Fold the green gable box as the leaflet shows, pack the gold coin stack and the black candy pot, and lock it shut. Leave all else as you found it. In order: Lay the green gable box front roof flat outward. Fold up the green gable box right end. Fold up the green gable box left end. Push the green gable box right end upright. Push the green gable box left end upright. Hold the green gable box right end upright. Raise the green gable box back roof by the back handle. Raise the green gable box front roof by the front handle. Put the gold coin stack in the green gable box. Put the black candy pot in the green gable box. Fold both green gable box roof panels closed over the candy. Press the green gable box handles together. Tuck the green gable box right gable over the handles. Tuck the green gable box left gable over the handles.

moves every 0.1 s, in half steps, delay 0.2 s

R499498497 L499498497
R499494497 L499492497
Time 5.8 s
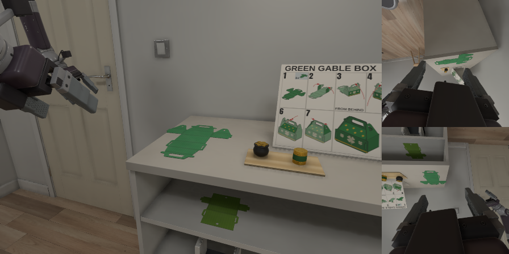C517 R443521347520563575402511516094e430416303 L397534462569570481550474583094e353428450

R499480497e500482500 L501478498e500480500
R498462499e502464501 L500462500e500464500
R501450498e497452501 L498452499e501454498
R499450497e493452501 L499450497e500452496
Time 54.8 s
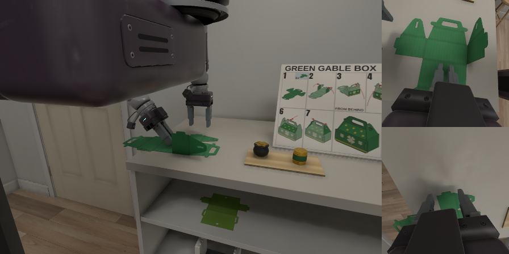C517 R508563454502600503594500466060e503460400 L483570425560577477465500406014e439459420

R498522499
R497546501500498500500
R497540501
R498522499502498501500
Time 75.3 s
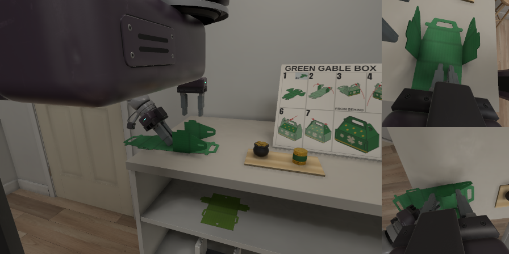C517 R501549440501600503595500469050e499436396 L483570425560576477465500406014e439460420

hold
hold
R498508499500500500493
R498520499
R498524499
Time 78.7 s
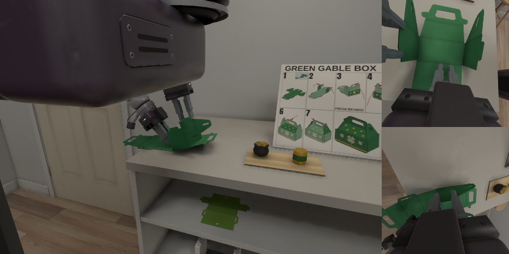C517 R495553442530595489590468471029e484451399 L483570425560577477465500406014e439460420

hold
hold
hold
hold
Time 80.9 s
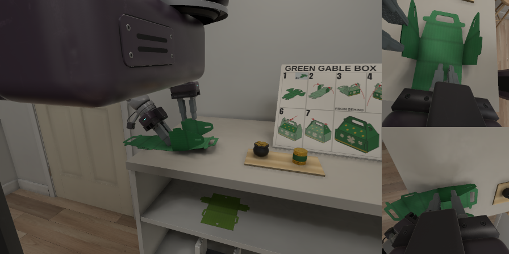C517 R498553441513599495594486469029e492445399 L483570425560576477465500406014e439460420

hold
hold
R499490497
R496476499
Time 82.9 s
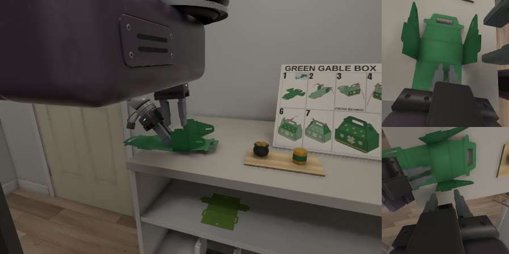C517 R488549409510599497595490469043e485425390 L483570425560576477465500406014e439460420

R500514496
hold
hold
R501500498500500500494
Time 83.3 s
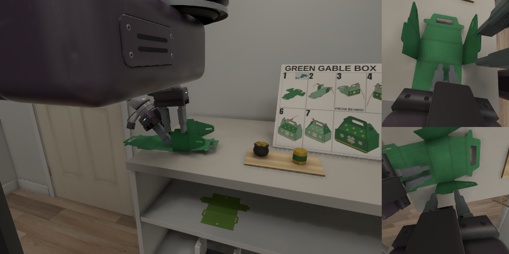C517 R487554408510599497595490469043e485430392 L483570425560576477465500406014e439460420

hold
R501498498500500500494
hold
R499502497500500500494
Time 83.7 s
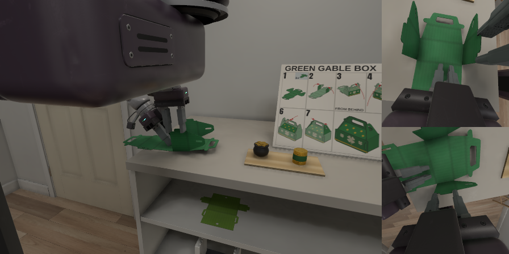C517 R488554408510599497595490469031e485430392 L483570425560577477465500406014e439460420

hold
hold
hold
R499502497502498501494
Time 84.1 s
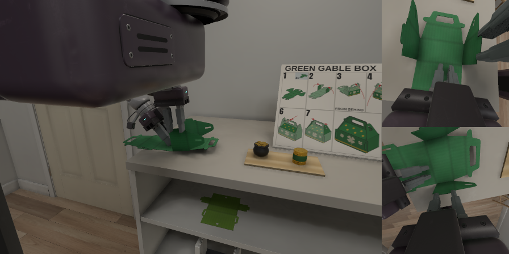C517 R488553408510599497594489469029e485430391 L483570425560577477465500406014e439460420

R499502497504498500500
hold
hold
R499502497
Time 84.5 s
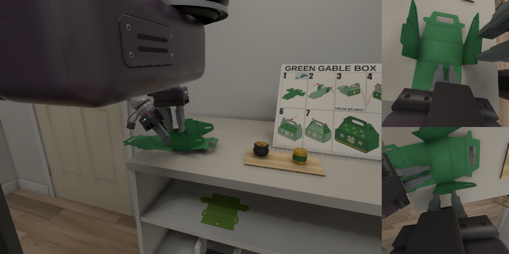C517 R488554408511599499595489469029e484430391 L483570425560576477465500406014e439460420

hold
hold
R499502497502500501490
R497502497
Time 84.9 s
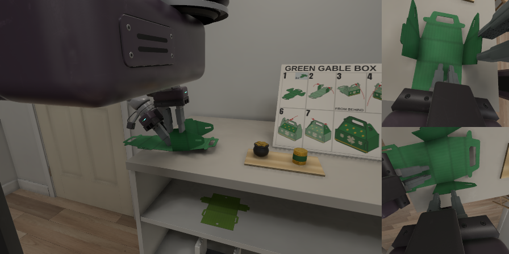C517 R488554408511599499595489469029e484429391 L483570425560577477465500406014e439460420

hold
R499502497501500503515
hold
hold
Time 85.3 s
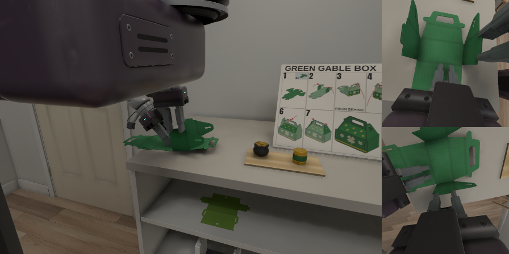C517 R488554408512599500594489469031e484430390 L483570425560577477465500406014e439460420

hold
R499496497
R499484497
R498474499
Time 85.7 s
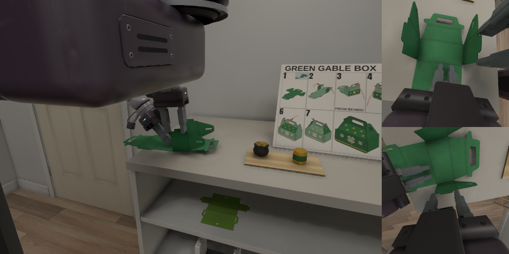C517 R487554408510599500595490469044e484430390 L483570425560576477465500406014e439460420

R498480499
R499492497
hold
hold
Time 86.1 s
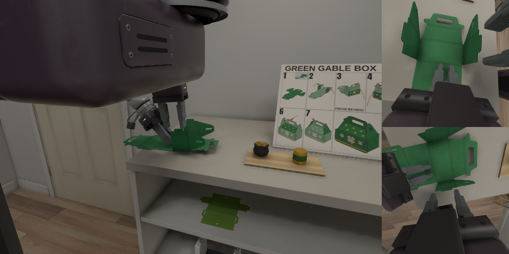C517 R487550408510599500595490469044e484426389 L483570425560576477465500406014e439460420

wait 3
R501498498
hold
hold
R508494497506502502507
R521486496519506507500
R533480494530508512500
R538478492533510513500
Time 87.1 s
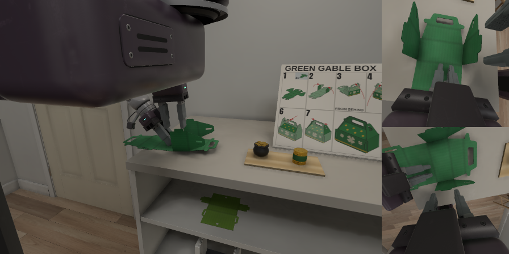C517 R487550408510600501594491468044e485426389 L483570425560576477465500406014e439460420

R543482489532510511500
R544486492530512506500
R538490496529512503500
R539494500530512499500e516514450
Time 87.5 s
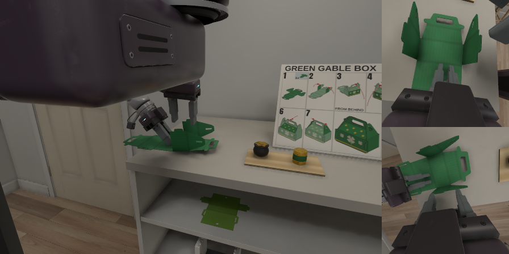C517 R495546407501597524592508462051e495425368 L483570425560576477465500406014e439460420

R545496501530514495500e516502491
R568494508539520490500e521500506
R591494511542522487500
R572500503530512501500
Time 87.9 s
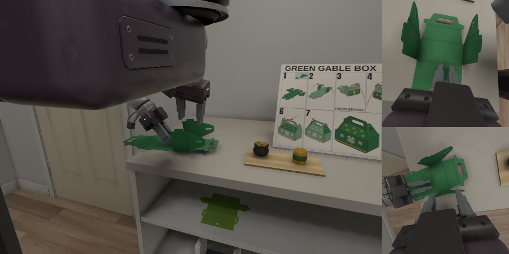C517 R499545407498592540589520459051e498429355 L483570425560577477465500406014e439460420

R542502504523500518500
R535506503518496525500
R533510503517494528500
R531516504518492531500
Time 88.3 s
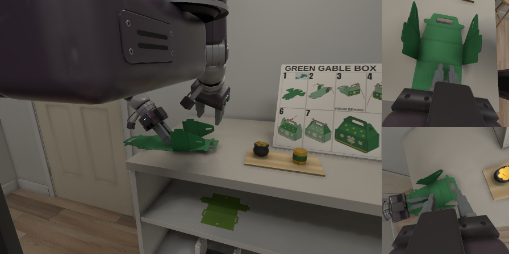C517 R514544410502579561584532457051e507432356 L483570425560577477465500406014e439460420

R525524502517492533500
R517530500515492532500
R506534500516490530500
R498536499516490530500e572572520
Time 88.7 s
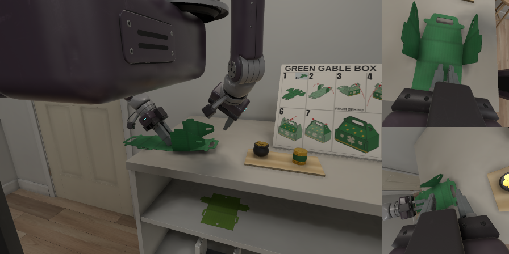C517 R521548411481569570576555466051e523440359 L483570425560577477465500406014e439460420

R493536497512492529500
R493530497508494523500
R494518498507496516500
R496508499
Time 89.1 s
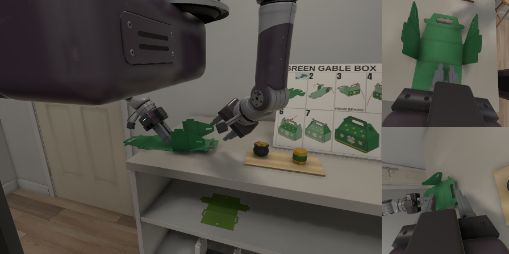C517 R521555411462555574563574477051e537455362 L483570425560577477465500406014e439460420

hold
hold
hold
R490520503
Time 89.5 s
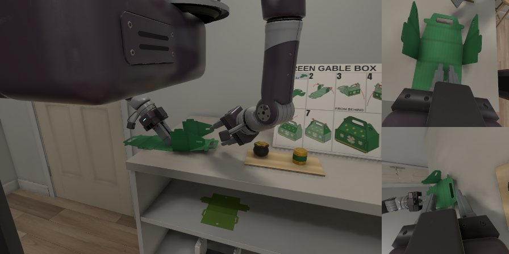C517 R520558411456550575558579481051e540461361 L483570425560577477465500406014e439460420

R481536505
R476530506
R479510504
R479500504
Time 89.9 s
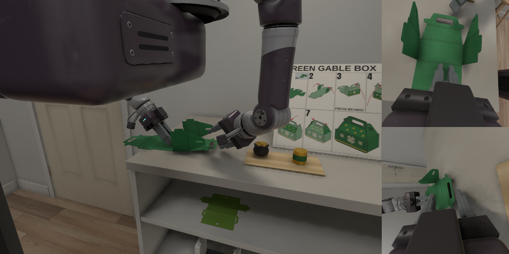C517 R519562412456550575558579481051e539465363 L483570425560577477465500406014e439460420

R481496505
R485480505
R488462504
R483446504
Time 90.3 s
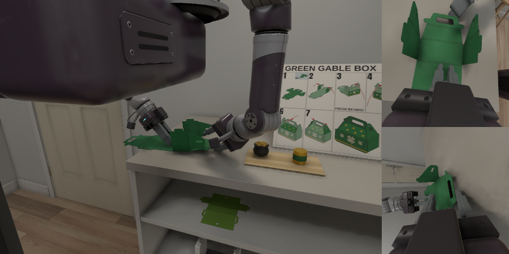C517 R514563413457550575558579481051e536466365 L483570425560577477465500406014e439460420

R476436506
R465428512499500497500
R452428517499498493500
R442434522496498488500
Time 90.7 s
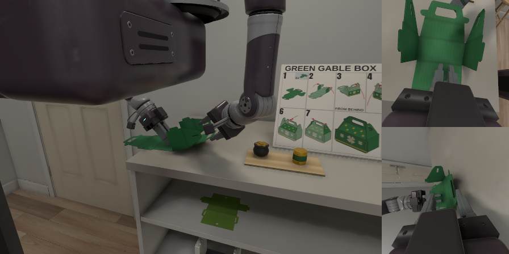C517 R511553414457551575559578480051e533455366 L483570425560577477465500406014e439460420

R435446521495500485500
R431460522496500483500
R431472522495498485500
R438482520495498485500
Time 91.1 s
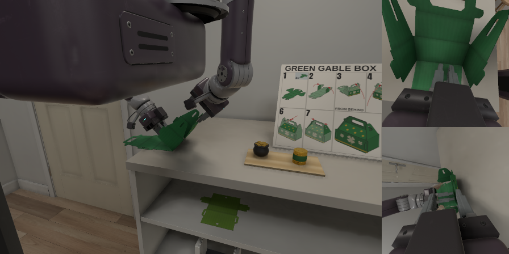C517 R500540418462557573565572478051e519439368 L483570425560576477465500406014e439460420

R448488516496500488500
R469492507499500493500
hold
hold
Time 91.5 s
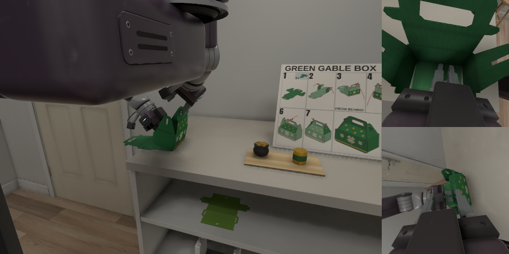C517 R487536423469563571573564475051e503431369 L483570425560576477465500406014e439460420

R505500498
R530504490501498507500
R558508480505500515500
R576520472507500520500
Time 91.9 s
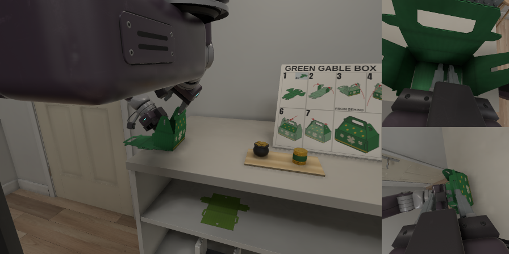C517 R486535423469564571574563475051e502431369 L483570425560576477465500406014e439460420

R580534467507500520500
R568542459505498519500
R554544451502496516500
R548546444500496515500
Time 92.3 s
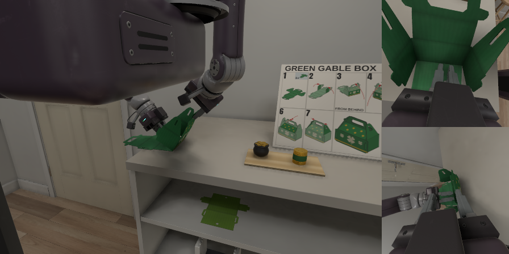C517 R500540418461556573565573479051e520439368 L483570425560576477465500406014e439460420

R545542447499496513500
R526526467500498506500
R509508489
R498500499
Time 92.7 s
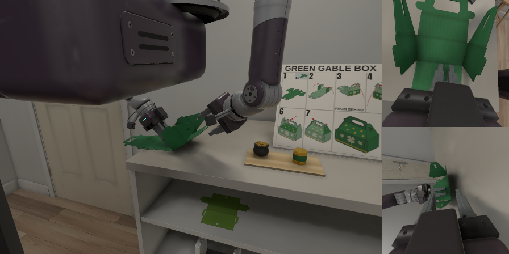C517 R511549407452550572556581482051e537452362 L483570425560577477465500406014e439460420

hold
hold
hold
hold
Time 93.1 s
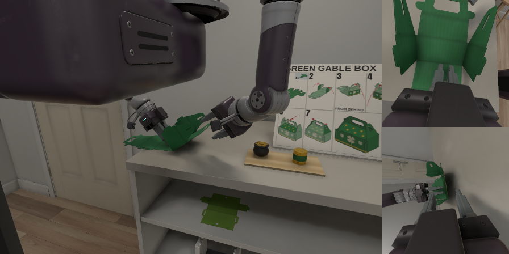C517 R513550406452550572556581482051e539453361 L483570425560576477465500406014e439460420

hold
hold
R497498501
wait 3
R500496500499498497500 L483482504
R497494501498498495500 L466460510498498499531
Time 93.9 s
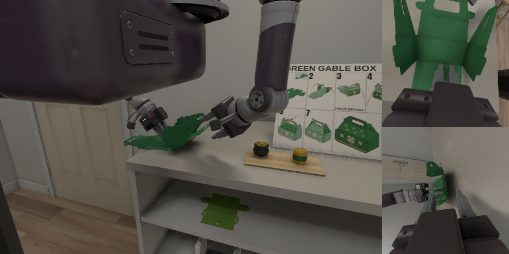C517 R512550406452550572556581481051e538453361 L483570425560577477465500406014e439460420

R495494502498498495500e486488498 L460452514489490496500
R495494502498498495500e487490499 L460458510477484493500e477486510
R497494501500498496500 L462460508469480492500
L464462509468478489500
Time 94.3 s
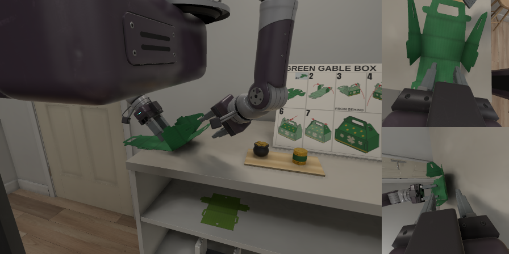C517 R512550407452552571558579481051e537451361 L478564427562575477468497405045e434454422

L462466508470478490500
L458472507470478490500
R498498499 L457478506470478490500
L453482505470478490500
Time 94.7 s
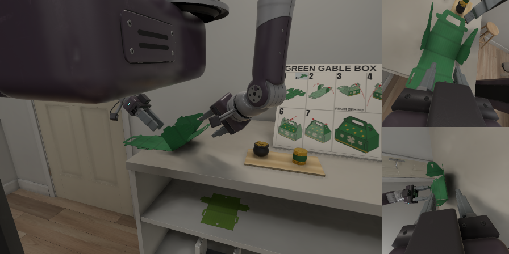C517 R512549407453553570560578481051e536450361 L470556429571565472482478404045e424453425

L451486504470478490500
L451490504470478490500
L452492502470478490500
L452494502470478490500
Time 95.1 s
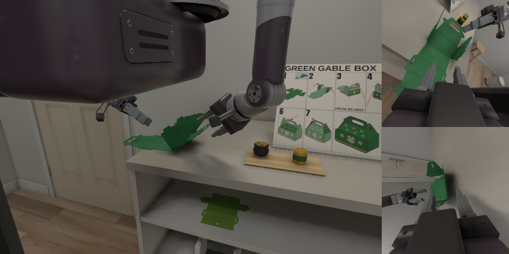C517 R512549407453553570560578481051e536450361 L460552431580553472496458409045e412455428

L452498502470478490500
L451500504469478492500
L454500503471480491500
L454502503471478491500
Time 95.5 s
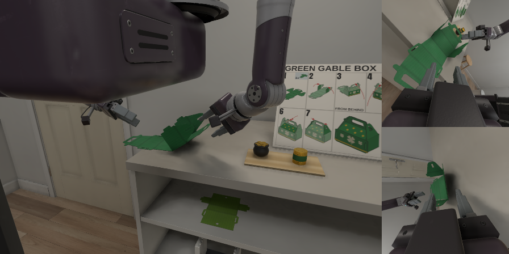C517 R512549407453553570560578481051e536450361 L450551432588541475506438421045e400461429

L454506503471478491500
L452510502470478490500
L456514502470478490500
L460520503471478493500
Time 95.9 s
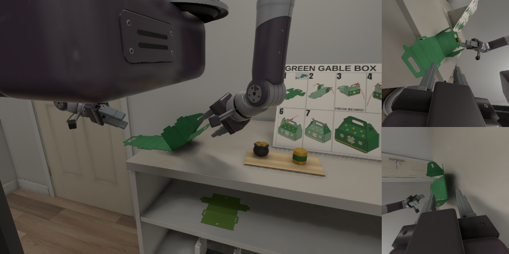C517 R512549407453553570560578481051e536450361 L440552433594529482513422438045e389468427

L466530504471478493500
L475536503471478491500
L488542502471478491500
L499546502471478493500
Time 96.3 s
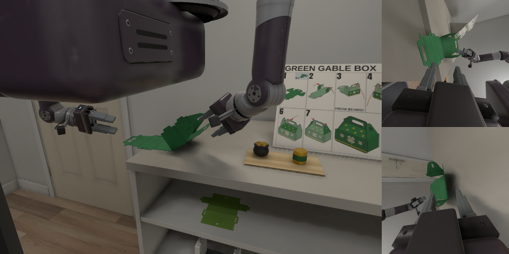C517 R512549407453553570560578481051e536450361 L431557433598520492515410460045e379479423

L504548501471476493500
L506548500471478493500
L506538500477482493500
L504528500484486496500
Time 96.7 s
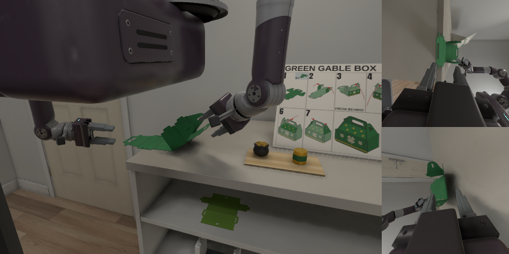C517 R512549407453553570560578481051e536450361 L429567434599512505513402483045e377493417

L503514499492492499500
hold
hold
hold
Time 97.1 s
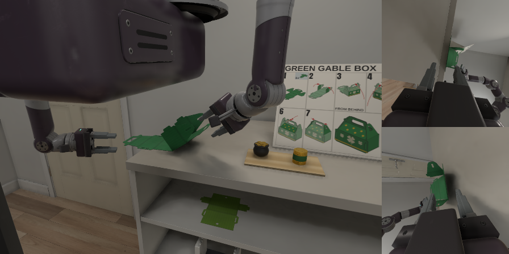C517 R512549407453553570560578481051e536450361 L430573434599509513510400497045e378501414

hold
hold
hold
R501498496
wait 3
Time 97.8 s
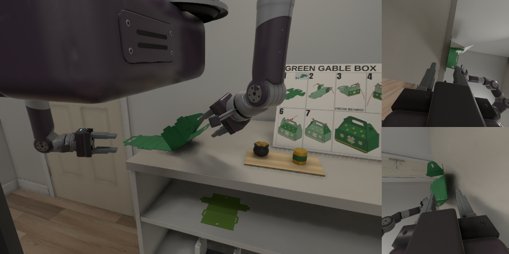C517 R512549407453553570560578481051e536450361 L430573434599509513510401497045e378500414

R488516514501500503497 L529498503
R477534532500502504500 L559496509500498500500
R471538540500502504500 L572496509
R470532542502502505500 L572496509
R468528543 L571496507
